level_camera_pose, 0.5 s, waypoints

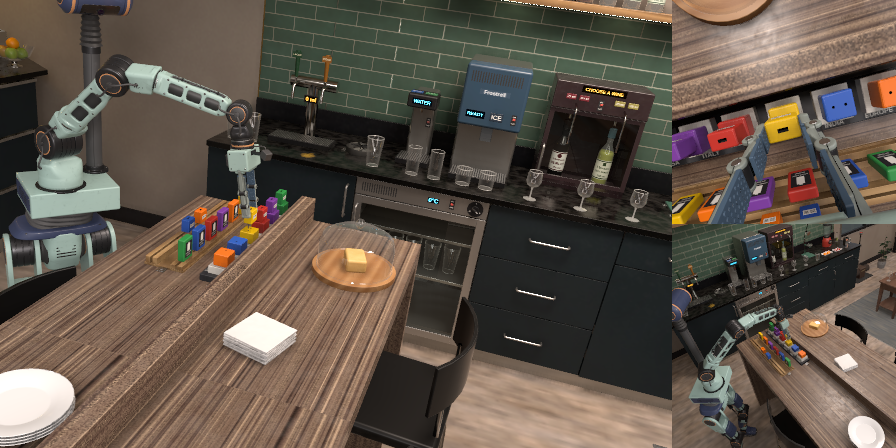R -171 697 1711, 17 98 -5, -27 0 -96, 39. Base. Camera 842, 5 39 92, 99 -12 0
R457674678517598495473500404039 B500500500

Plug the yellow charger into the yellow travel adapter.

R457677678517598495473500404000
